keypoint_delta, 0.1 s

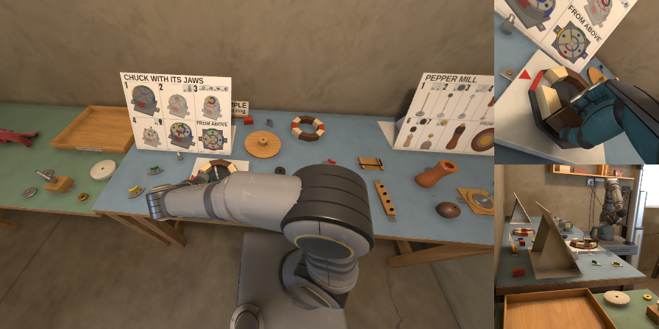R -137 517 274, 4 99 11, 38 -11 92, 19, tips 13 23 104, 18 55 105, 4 55 105. Base. Camera 1430, 0 81 59, 100 0 0

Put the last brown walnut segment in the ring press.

R504515509505497512494501485t503526490i499483494m501490496 B500500500
